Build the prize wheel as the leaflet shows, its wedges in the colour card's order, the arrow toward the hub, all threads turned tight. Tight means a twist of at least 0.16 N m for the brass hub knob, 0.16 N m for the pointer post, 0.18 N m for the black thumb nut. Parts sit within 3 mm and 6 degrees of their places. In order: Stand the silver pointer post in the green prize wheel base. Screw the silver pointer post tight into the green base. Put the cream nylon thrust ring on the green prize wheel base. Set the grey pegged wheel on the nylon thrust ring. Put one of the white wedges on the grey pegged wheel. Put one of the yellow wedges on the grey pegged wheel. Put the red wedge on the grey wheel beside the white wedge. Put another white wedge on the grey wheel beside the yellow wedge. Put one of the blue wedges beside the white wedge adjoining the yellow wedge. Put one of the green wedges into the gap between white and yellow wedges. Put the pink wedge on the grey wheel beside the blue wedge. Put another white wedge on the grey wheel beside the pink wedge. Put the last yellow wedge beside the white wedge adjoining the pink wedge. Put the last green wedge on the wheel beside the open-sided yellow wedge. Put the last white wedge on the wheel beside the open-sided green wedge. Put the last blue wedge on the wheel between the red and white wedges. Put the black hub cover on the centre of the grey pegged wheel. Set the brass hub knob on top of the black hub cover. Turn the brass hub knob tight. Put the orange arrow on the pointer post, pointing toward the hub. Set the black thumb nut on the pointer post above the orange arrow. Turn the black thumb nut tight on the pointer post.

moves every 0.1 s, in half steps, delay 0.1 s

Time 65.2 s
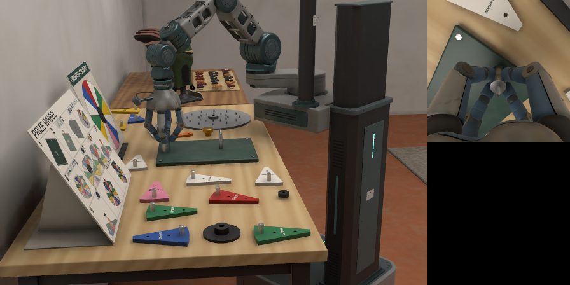C517 R457622658500600500521500598020t500480657i519500657m500519657r480500657e503517697

R503498500500550500500m499479488
Rm499479488
Rm499479488
Rm499479488
Rt500512494i485500492m499484491r517500491
R503498500500496500500t500504499i495500498m500494498r506500498
R503498500500490500500t500499500i501500500m500501500r499500500
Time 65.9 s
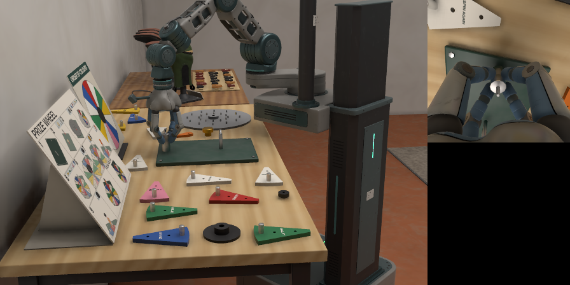C517 R457622658500600500550500587020t500480657i519500657m500519657r480500657e503516696

R503498500500472500500t500497500i503500500m500503500r497500500
R503500500500448500500t500497500i503500500m500504500r496500500
R500500500500418500500t500498499
R500500500500394500500m500502500r499500500
R500500500500384500500
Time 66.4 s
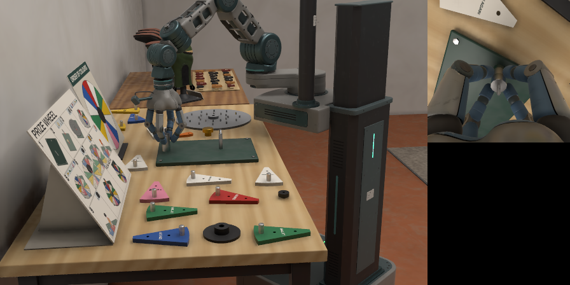C517 R457621658500600500515500599028t500476658i523500657m500523657r476500657e503516697

R500498500500382500500i501500500m500501500
R500498500500382500500
R500500500500382500500
R500500503500382500500i501500500m500501500r499500500
R500500500500382500500
